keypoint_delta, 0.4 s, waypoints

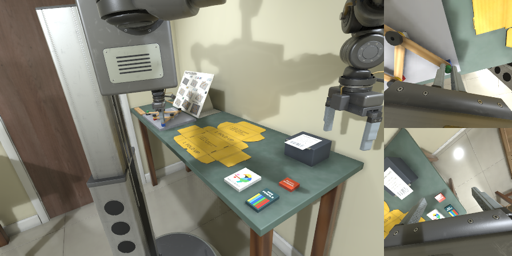R 380 261 487, 0 100 0, 13 0 -99, 110. L -218 406 1146, 0 100 0, -3 1 -100, 15. Base. Camera 1261, -4 38 92, 100 10 0

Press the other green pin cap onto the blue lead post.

R500500500 L500510500500500513498501483 B500500500
